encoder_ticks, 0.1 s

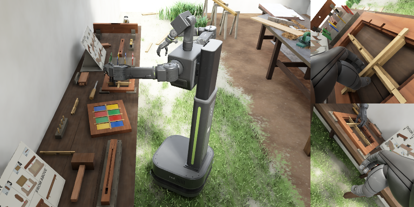R joints 51 100 -54 120 112 -51 -31, 397 -359 150, 0 0 -100, 70 72 0, 40, tips 13 13 105, 18 65 105, 4 66 105, -11 66 102, -23 68 92. L joints 86 25 -107 69 115 -40 -36, 603 54 23, -1 2 -100, -39 92 2, 14, tips 12 -25 104, 17 -52 105, 3 -51 105, -10 -49 103, -23 -49 92. Torso joints 623. Base. Camera -516 1563 1076, 38 -74 -55, -89 -46 2
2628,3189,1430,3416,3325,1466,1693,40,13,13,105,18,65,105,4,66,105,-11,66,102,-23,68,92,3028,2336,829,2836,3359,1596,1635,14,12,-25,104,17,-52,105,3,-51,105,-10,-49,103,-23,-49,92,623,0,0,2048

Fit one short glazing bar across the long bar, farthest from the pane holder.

2628,3189,1430,3416,3324,1465,1693,40,13,13,105,18,65,105,4,66,105,-11,66,102,-23,68,92,3024,2335,829,2833,3357,1598,1633,0,12,-34,102,18,-47,104,3,-50,105,-10,-46,102,-23,-49,92,623,0,0,2048
